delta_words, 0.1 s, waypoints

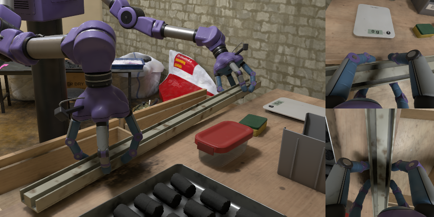R -119 411 711, 8 100 -6, -13 7 99, 73, tips 0 -47 177, 45 7 176, 7 46 176, -42 -5 176. L 333 423 1281, 42 68 -60, -12 -61 -78, 54, tips 0 46 178, 32 2 177, -2 -28 175, -37 -3 176. Camera 1297, 1 37 93, 100 -4 0

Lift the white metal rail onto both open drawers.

R left 23 up 10 away 17 tipnear 1 close 16t502526488i465472482m472466482r530526484 L left 11 up 9 away 9 tipaway 1 close 15t500487495i485496493m507507497r509511497
